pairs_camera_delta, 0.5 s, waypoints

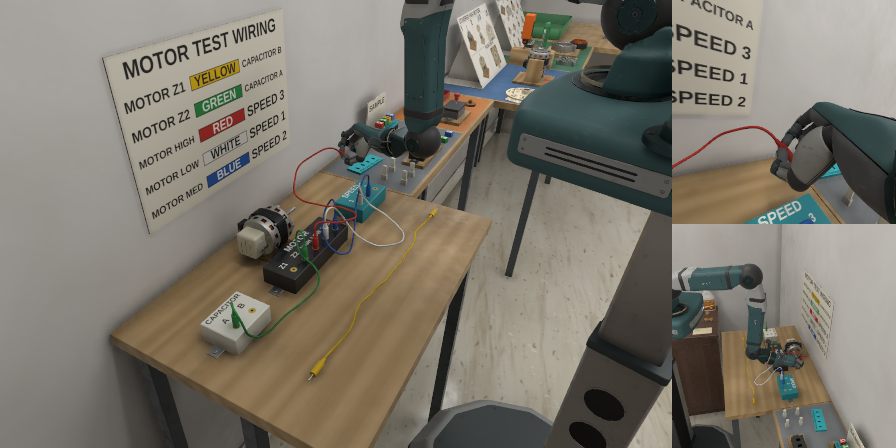R 12 -166 1169, -66 52 54, -23 -82 52, 0, tips 18 36 106, 18 57 108, 7 45 63. Camera 1492, 0 -83 -56

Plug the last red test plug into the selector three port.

position x=+60 y=+3 z=+11 rotation rx=-9.7 ry=-6.1 rz=+32.3 thumb thumb_x=+2 thumb_y=+11 thumb_z=-6 index index_x=+2 index_y=-11 index_z=-6 middle middle_x=+0 middle_y=+0 middle_z=+0
